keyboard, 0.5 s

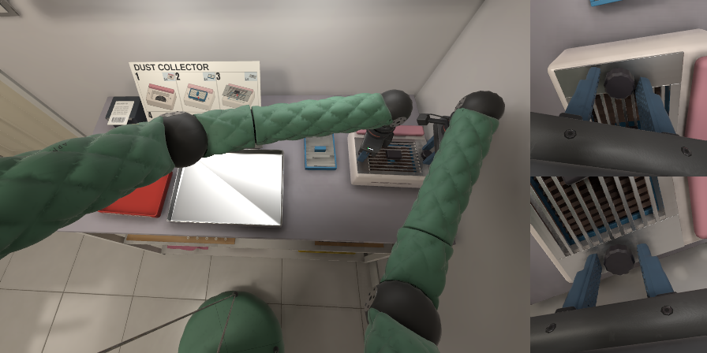R 475 678 376, 0 100 1, 22 0 97, 40. L 280 679 390, 0 100 0, 44 0 90, 40. Base. Camera 775, -5 91 42, 100 6 0

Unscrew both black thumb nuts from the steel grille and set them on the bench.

R> d1 e61 L> e61
